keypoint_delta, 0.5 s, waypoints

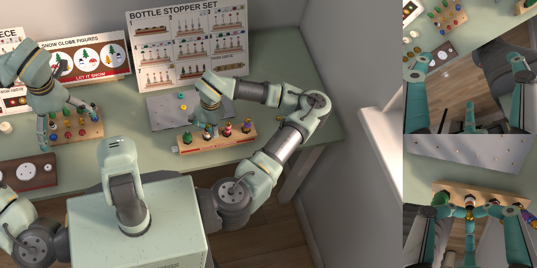R 58 1201 667, 0 100 0, 99 0 -13, 13, tips 0 -15 132, 13 6 131, -12 7 132. L -332 940 539, 0 100 0, 98 0 22, 142, tips 0 82 147, 71 -41 147, -71 -41 147. Base. Camera 1315, 3 88 47, 100 -3 0

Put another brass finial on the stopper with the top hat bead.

R500501500532500517470499484t500505497i494496497m506495496 L500500500 B500500500
